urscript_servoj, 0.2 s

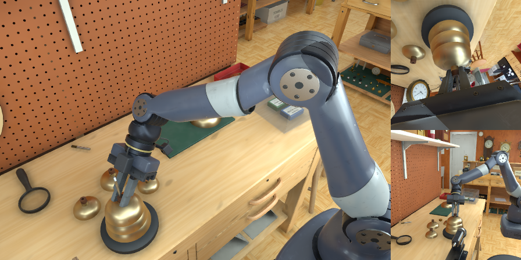R joints -28 39 75 44 64 -98, 462 377 132, -17 62 -77, -96 -28 -1, 17. Torso joints 411. Base. Camera 29 487 715, 58 -46 -67, -63 -77 -2
servoj([-0.4957, 0.6806, 1.3104, 0.7718, 1.1113, -1.7098])
rq_move(216)
set_torso([0.411])
set_base([0.000, 0.000, 0.0000])

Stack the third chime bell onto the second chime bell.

servoj([-0.4960, 0.6811, 1.3087, 0.7704, 1.1126, -1.7077])
rq_move(176)
